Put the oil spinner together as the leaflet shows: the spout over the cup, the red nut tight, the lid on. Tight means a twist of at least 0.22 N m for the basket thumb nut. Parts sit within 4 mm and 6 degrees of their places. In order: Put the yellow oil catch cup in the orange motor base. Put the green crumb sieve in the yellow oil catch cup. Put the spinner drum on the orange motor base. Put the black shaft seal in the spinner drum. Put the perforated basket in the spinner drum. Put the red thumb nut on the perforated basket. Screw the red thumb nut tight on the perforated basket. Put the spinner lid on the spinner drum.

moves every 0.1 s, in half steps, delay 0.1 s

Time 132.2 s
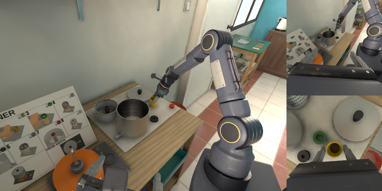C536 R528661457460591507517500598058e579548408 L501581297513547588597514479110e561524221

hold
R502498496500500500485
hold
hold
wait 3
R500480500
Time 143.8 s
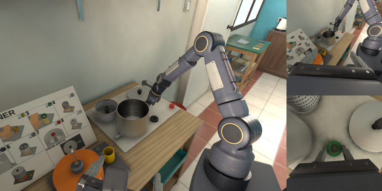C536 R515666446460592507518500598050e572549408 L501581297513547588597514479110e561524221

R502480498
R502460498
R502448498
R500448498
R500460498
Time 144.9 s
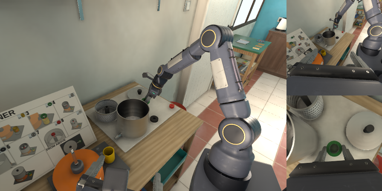C536 R516653446460592507518500598050e574542401 L501581297513547588597514479110e561524221

R500480498500498502500
R498460498500496502500
R490434497500494500500e515476476
R479412493500492500500e514472469
R463404487500488500500e508474467
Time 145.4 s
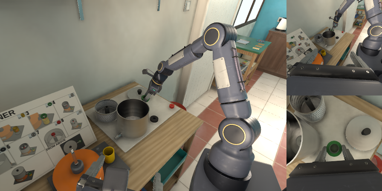C536 R514646446460591506515500599050e576539399 L501581297513547588597514479110e561524221

R452406480500486500500e501480472
R441418469500484500500
R433428458500482500500
R426448445500478500500
R425464434500476500500
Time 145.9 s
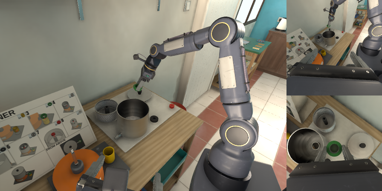C536 R501623439459591501502500600050e576534391 L501581297513547588597514479110e561524221

R427480425500472500500
R431492419500470500500
R441506408500468502500
R453512406500468502500
R466520397500466500500
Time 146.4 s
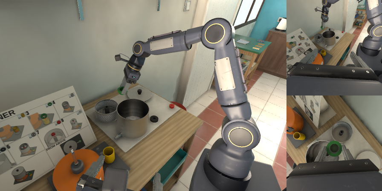C536 R482619419461592490476500597050e568535389 L500581297513547588597514479110e561524221

R478522397500468500500
R487524394500472500500
R495524395500474500500
R501526395500476500500
R505530396500478500500e489500491
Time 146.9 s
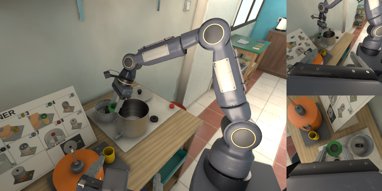C536 R476626392465592480450500587050e563534385 L501581297513547588597514479110e561524221

R504536398500482500500
R502540402498484502500
R497546411498486502500
R493552425500490500500
R493552445500492500500
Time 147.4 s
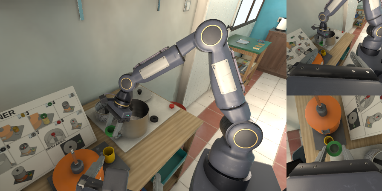C536 R476636365469591474436500577050e558535382 L501581297513547588597514479110e561524221

R492544465500494500500
R494532481
R497520492500498500500
R500508498
hold
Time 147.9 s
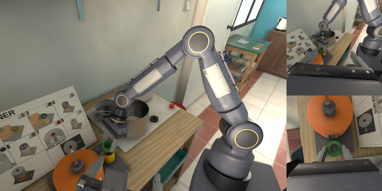C536 R474647356470592473433500574050e549540380 L500581297513547588597514479110e562524221

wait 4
R502500502
hold
hold
hold
R502510498
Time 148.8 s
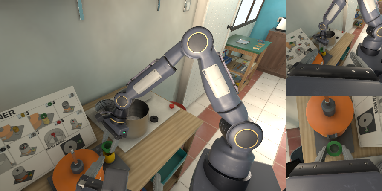C536 R474647356470592473433500574050e549540380 L500581297513547588597514479110e562524221

R502520496
R502526498500500502500
R502524500
R502520500
R502514500
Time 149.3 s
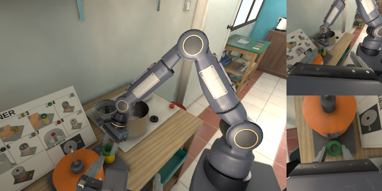C536 R474653356470591473433500574050e546542381 L500581297513547588597514479110e562524221

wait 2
R502500498
hold
R502500500500500500522
R502500500
hold
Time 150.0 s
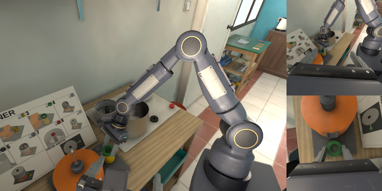C536 R474654356470591473433500574050e545543381 L501581297513547588597514479110e562524221

hold
hold
hold
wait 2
R502478500
R502456504502498498500
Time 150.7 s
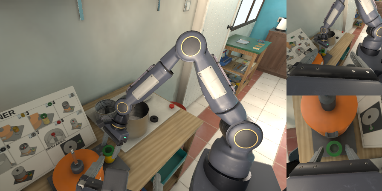C536 R474654356470591473433500574072e545544381 L500581297513547588597514479110e562524221

R505436525509492491500
R508426547516484484468e524476489
R509428574525474479500
R511440592534468472500
R512454598540464469500
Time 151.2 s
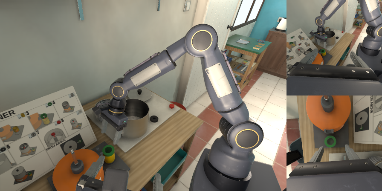C536 R475639366482596480425499566072e551538378 L501581297513547588597514479110e561524221

R512460598546460469500
R512460600550458474500
R509460604551460476500
R507462606547466482500
R504470601538472488500
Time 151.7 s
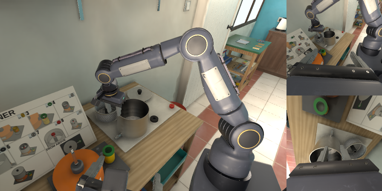C536 R477627392507598519406500535040e545539372 L500581297513547588597514479110e561524221

R503486587529478493500
R504504565519486496500
R504516537510492497500
R504516519506496499500
R503510506
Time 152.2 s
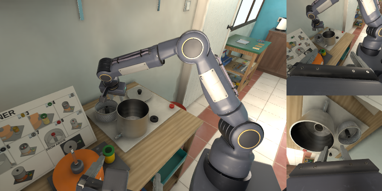C536 R478625412508590542402500518040e544540372 L501581297513547588597514479110e561524221

hold
R502500498
hold
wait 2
R502518502
R502540504
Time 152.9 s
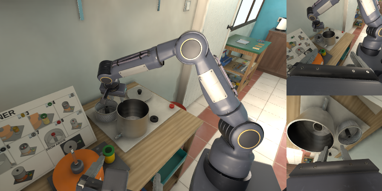C536 R478627412508590543402500517040e543540372 L501581297513547588597514479110e561524221

R503558506e480524512
R503560508
R503552506
R502538504500500500475
R502528502
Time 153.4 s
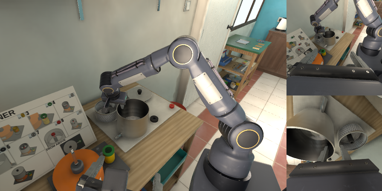C536 R478640414508590543402500518040e539546374 L500581297513547588597514479110e562524221

R502520502
hold
R502502500
hold
R502498500500500500485
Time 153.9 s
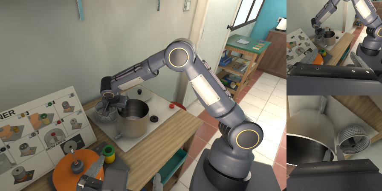C536 R478645415508590543402500518015e537548375 L501581297513547588597514479110e562524221

hold
hold
hold
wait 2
R502480498
R502460498
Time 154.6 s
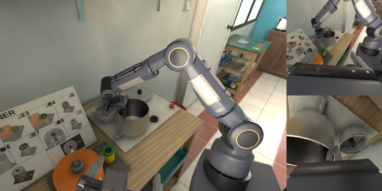C536 R478645415508590543402500518005e537548375 L500581297513547588597514479110e562524221

R502446498500500500500
R502444498
R502456498
R502470498
hold
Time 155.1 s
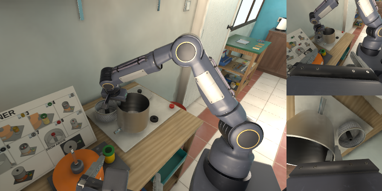C536 R478634414507590543402499518005e541543374 L501581297513547588597514479110e562524221

hold
R502496500500500496500
hold
hold
R501478492498494498500
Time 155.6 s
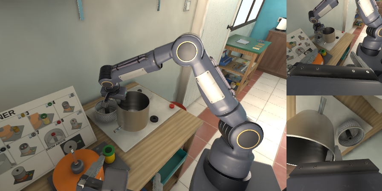C536 R478633415508590543402500518005e541543374 L500581297513547588597514479110e562524221

R498456484498484498500
R490434463500472498500
R485424444500464498500
R477422425500452498500
R474432412498444498500
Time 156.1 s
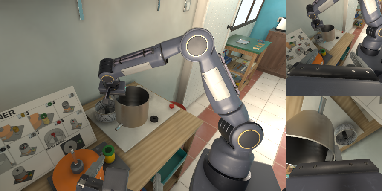C536 R476621408500590544400500499005e547537372 L501581297513547588597514479110e562524221

R479444409498438498500
R481450407500432500500
R488458414500434498500
R492462416500432498500
R497468425500432498500
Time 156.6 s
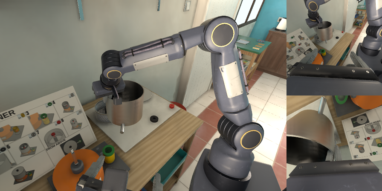C536 R470607384475590536417500444005e559530369 L501581297513547588597514479110e562524221

R503472430500432498500
R506472432500432498500
R508472436500432498500
R511472441502432498500e525500525
R511472443502432500500
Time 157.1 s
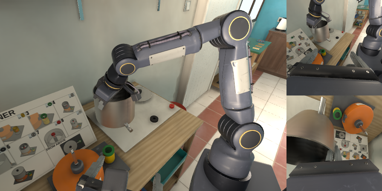C536 R470600365459590513468499405005e568527373 L501581297513547588597514479110e562524221

R513472445502432498500
R514470447502430498500
R514470453502430500500
R512470455502430502500
R510468453502432500500
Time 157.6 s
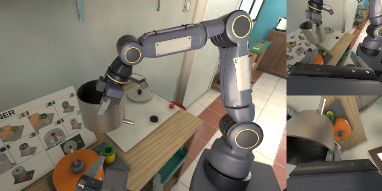C536 R473593351459590485531499405005e572528379 L500581297513547588597514479110e561524221

R506466450502432500500
R499466445502432502500
R493470439502432502500
R485484424502434502500
R479508421502440504500
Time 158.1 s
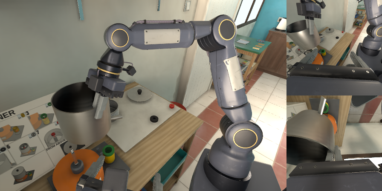C536 R473585336476590464582498442005e562533382 L501581297512547588597514479110e562524221

R484542446500458504500
R495566477500476502500
R502578500502490502500
R502574502
R502568502
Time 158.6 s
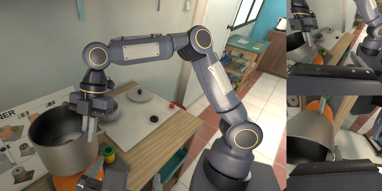C536 R470598325490590457596498474005e548541381 L500581297513547588597514479110e562524221

R502560502
R502540502
R504522502
R504508500
hold
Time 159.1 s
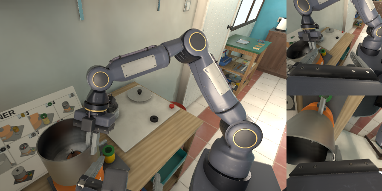C536 R470612325490590458596499473005e546544383 L500581297513547588597514479110e562524221

hold
R500496500500500504500
hold
R502494500502500504500
hold
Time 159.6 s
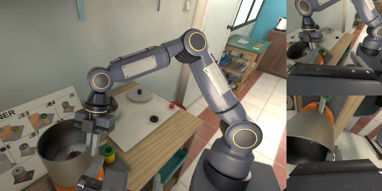C536 R469612325489590457596499473005e546544383 L500581297513547588597514479110e562524221

R502498500
R504510502
R504522502
R502528502
R502528502
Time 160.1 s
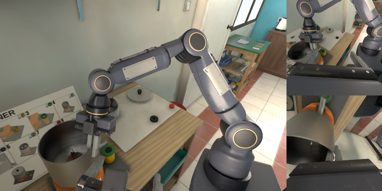C536 R470615325488590458596500473005e546544383 L500581297513547588597514479110e562524221

R502528500
R502526500502500504500
R502520502
R502514502500500502500
hold
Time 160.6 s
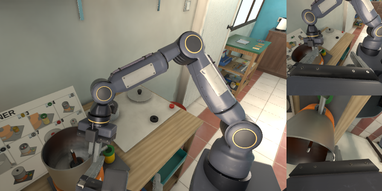C536 R470623325488590458596501474005e544547384 L500581297513547588597514479110e562524221

R502500500
hold
hold
R502502500502500500525
hold
hold
